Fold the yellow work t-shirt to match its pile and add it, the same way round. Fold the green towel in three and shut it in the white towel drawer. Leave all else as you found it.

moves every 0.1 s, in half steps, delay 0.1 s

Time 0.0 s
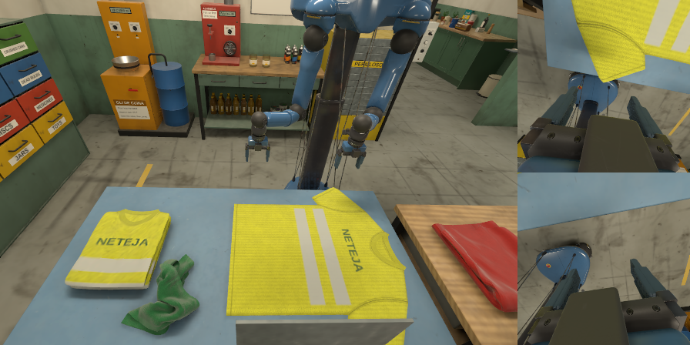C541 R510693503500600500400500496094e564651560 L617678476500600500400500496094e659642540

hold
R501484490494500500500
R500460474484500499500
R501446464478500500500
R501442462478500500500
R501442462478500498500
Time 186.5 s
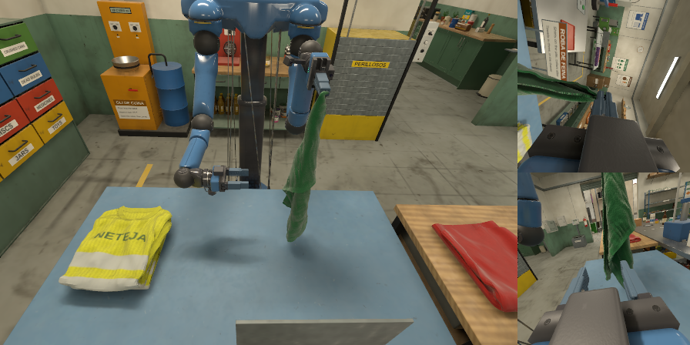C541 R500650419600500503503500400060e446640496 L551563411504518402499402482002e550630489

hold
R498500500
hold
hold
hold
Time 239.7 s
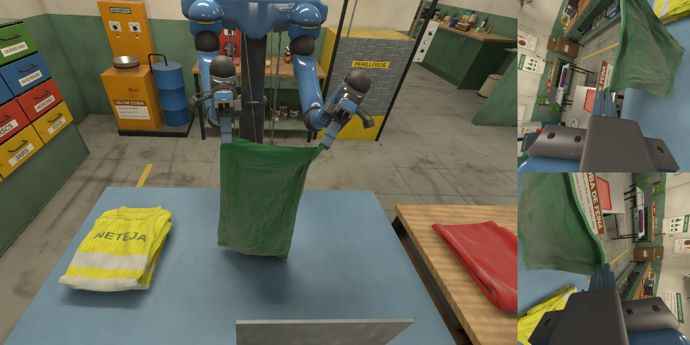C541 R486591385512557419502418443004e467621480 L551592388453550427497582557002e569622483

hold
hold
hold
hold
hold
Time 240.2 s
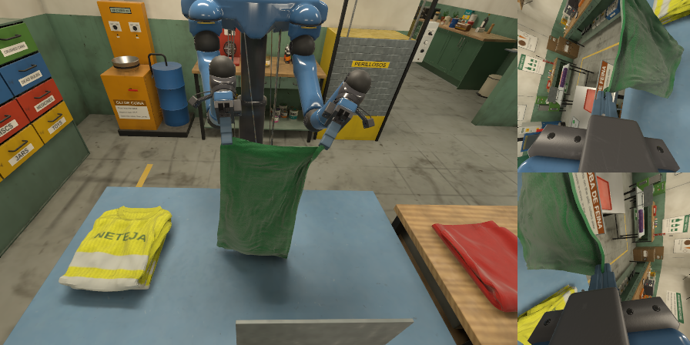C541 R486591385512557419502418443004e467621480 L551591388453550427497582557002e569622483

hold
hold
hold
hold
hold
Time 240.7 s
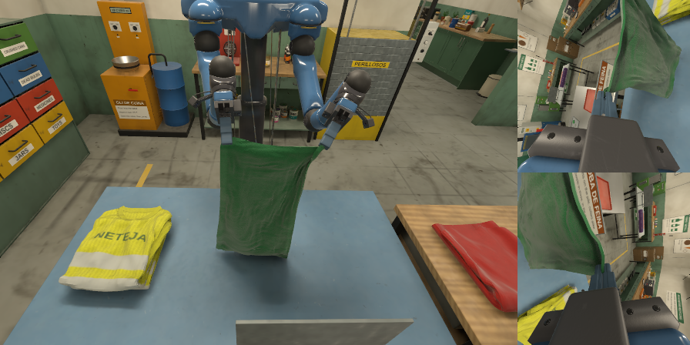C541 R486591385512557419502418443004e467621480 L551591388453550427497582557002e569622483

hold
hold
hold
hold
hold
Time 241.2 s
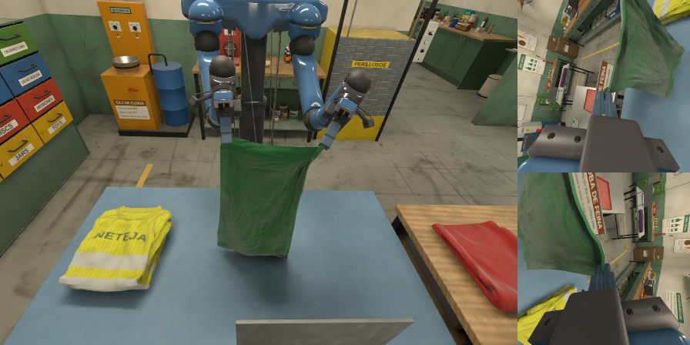C541 R486591385512557419502418443004e467621480 L551591388453550427497582557002e569622483

R500498502
R500496502500500502500 L500488500
R500494502498502502500 L500478500
R500492502498502502500 L500476502
R500492502500502502500 L500478502
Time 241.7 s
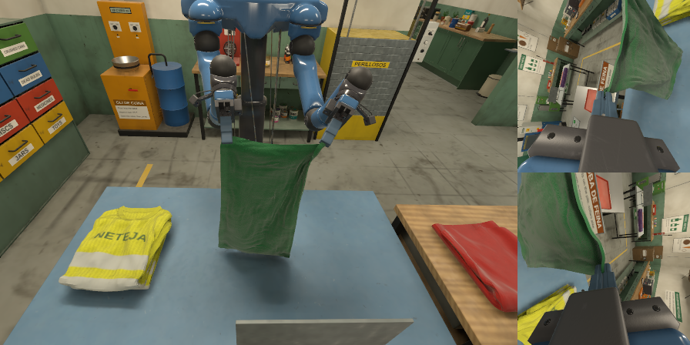C541 R486591386510557418502418443004e467621480 L551589388453550427497582557002e570620482

R500492500500502502500 L500476500
R500494500500502502500 L500476500
R498496502 L500486502
hold
hold
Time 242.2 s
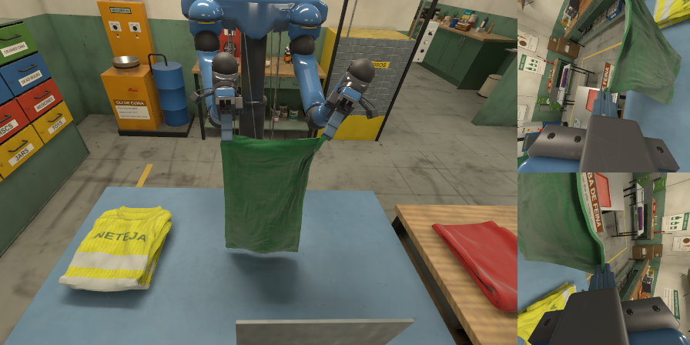C541 R486589386509557418503418443004e468620480 L551584388453550427497582558002e570617480

R500498500
L500498500
B501500500
B505501500
B511502500
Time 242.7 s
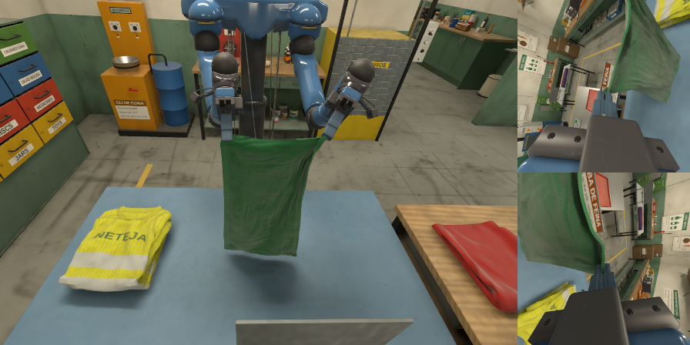C541 R486589385509557418503418443004e468620480 L551584388453550427497582557002e570617480

B516504500
B521505501
B524505501
B526505501
B525506500
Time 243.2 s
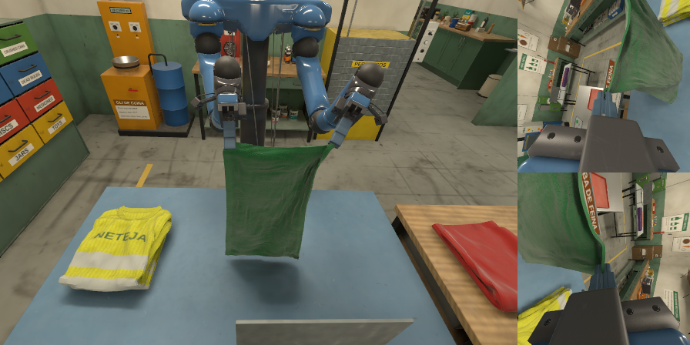C541 R489589375509557418503418443004e471620470 L555584377453550427497582558002e573617471

B523506500
B519505500
B514503501
B509502501
hold
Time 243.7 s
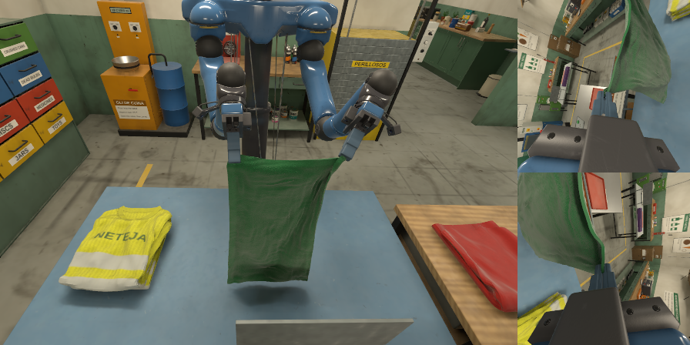C541 R493590363509557419503418443004e474620458 L558584366453550427497582558002e576617459

hold
hold
B501500500
hold
hold
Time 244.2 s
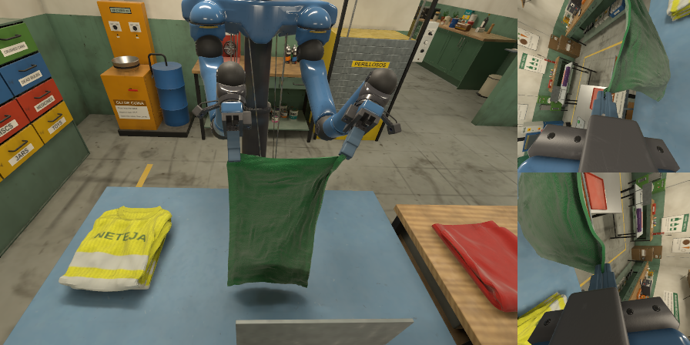C541 R492589364509557418503418443004e474620457 L558583367453549427497582557002e576617458

hold
hold
hold
hold
hold
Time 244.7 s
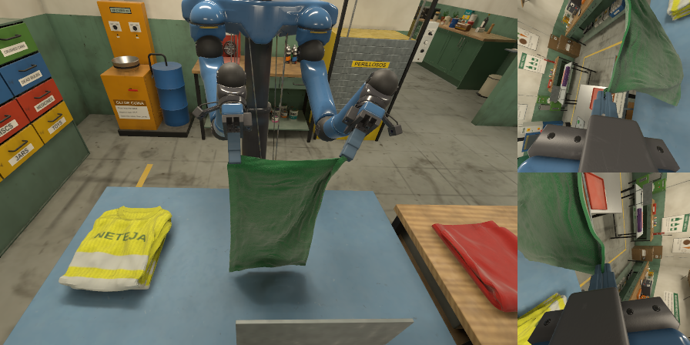C541 R493589363509557418503418443004e475620457 L558584366453550427497582557002e576617458

hold
hold
hold
hold
hold
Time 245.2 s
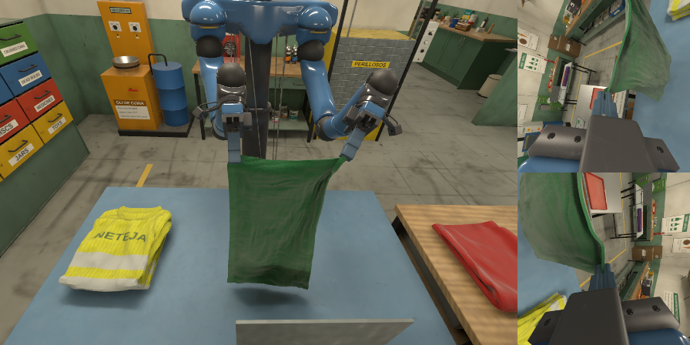C541 R493589363509557418503418443004e475620457 L558584366453550427497582558002e576617458

hold
hold
hold
hold
hold
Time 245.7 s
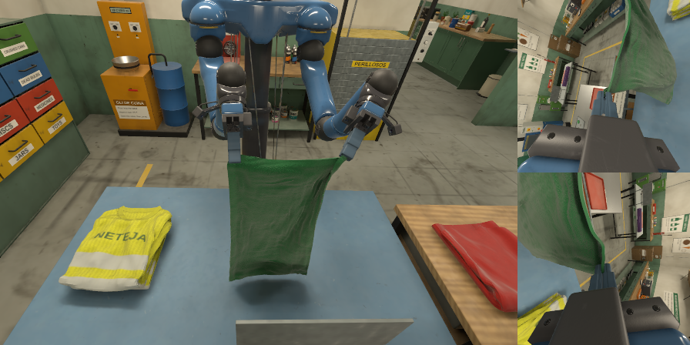C541 R493589363509557418503418443004e475620457 L558584366453550427497582557002e576617458

hold
hold
hold
hold
hold
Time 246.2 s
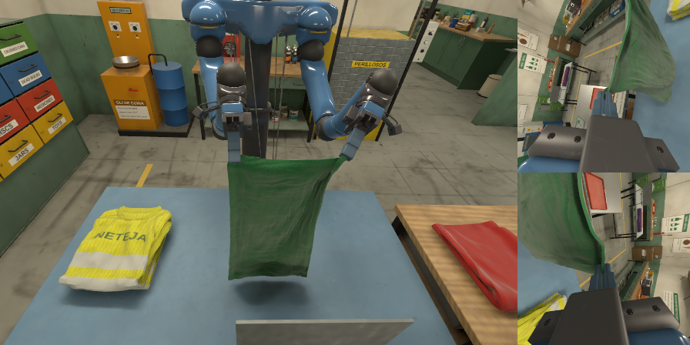C541 R493589363509557418503418443004e475620457 L558584366453550427497582557002e576617458

hold
hold
hold
hold
hold
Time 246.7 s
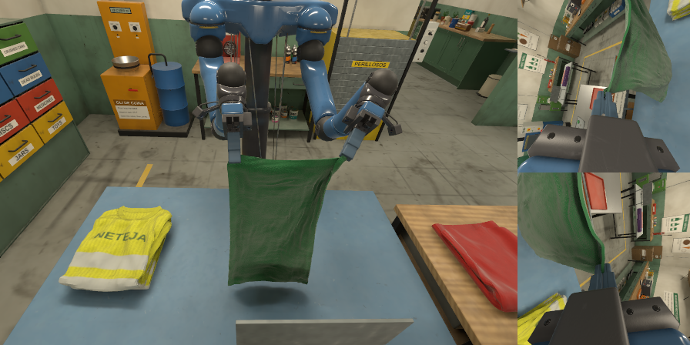C541 R493589363509557418503418443004e475620457 L558584366453550427497582557002e576617458

hold
hold
hold
hold
hold
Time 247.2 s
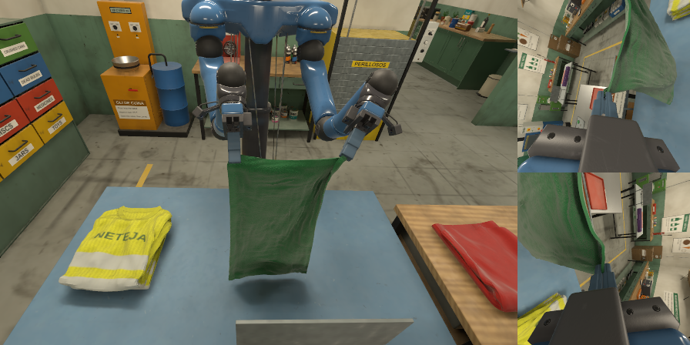C541 R493589363509557418503418443004e475620457 L558584366453550427497582557002e576617458

hold
hold
hold
R500502502 L500502502
R500516502 L500516502
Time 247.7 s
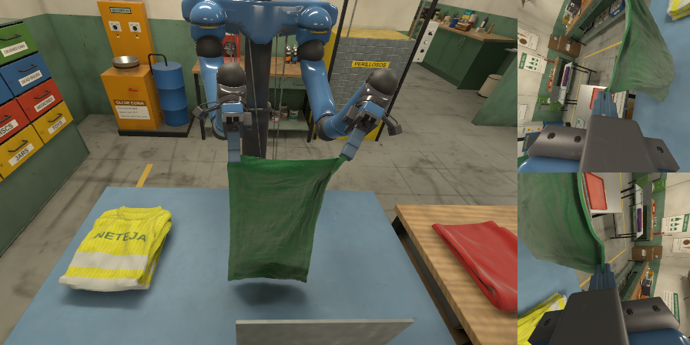C541 R493589363509557418503418443004e475620457 L558584366453550427497582557002e576617458

R500532504 L500530504
R499536506 L499536506
R499534510 L499536508
R499534512500502500500 L499534512
R501530514 L501530514
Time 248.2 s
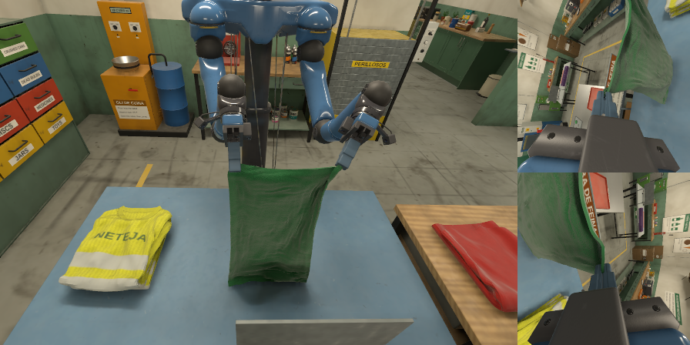C541 R493598365509557418503418443004e474625461 L558593367453550427497582557002e576622462

R501526514 L501526514500502500500
R499524516 L499522516
R500520520 L500520520
R498516526 L498518526500498498500
R499512534 L497512534
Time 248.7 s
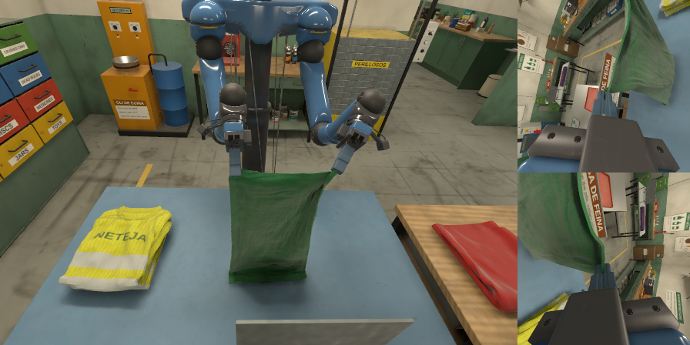C541 R492605369508557418502418443004e473631467 L558600372453550427498582557002e575629467

R499510542 L497510540
R498510548 L500508546500498500500
R498510550 L498510552
R498510552 L498512554
R498512554 L498510554
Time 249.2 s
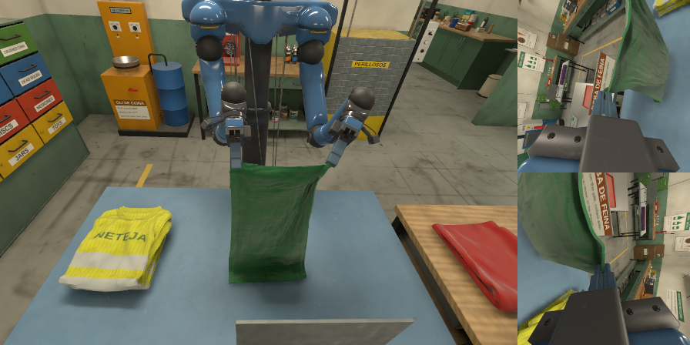C541 R492608382508557418502418443004e472638474 L557603384455550426498582557002e574636474

R498512552 L496512552502498498500
R498516550 L496516550
R498522548502500500500 L498522550504498498500
R498526548506500500500 L500528548506496498500
R498532550508500499500 L500534548506494498500
